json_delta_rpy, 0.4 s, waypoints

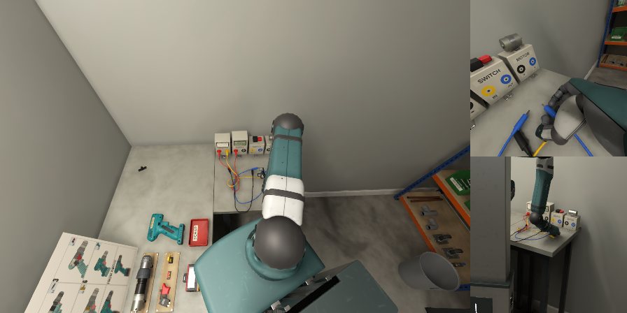R 459 -283 6, 75 13 -65, -3 -97 -23, 12, tips 18 28 107, 17 67 108, 6 43 74. Base. Camera 5 139 950, 53 -28 -80, -47 -88 0

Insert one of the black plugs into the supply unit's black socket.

{"arm": {"position": {"x": 2.8, "y": 4.7, "z": -6.5}, "rotation": {"roll": -10.6, "pitch": -3.7, "yaw": 5.1}, "thumb": {"thumb_x": 0.0, "thumb_y": -0.7, "thumb_z": 0.6}, "index": {"index_x": 0.4, "index_y": 0.3, "index_z": -0.3}, "middle": {"middle_x": 0.1, "middle_y": 0.1, "middle_z": 0.4}}, "base": {"forward": 0.3, "left": 0.0, "turn_left": 0.0}}
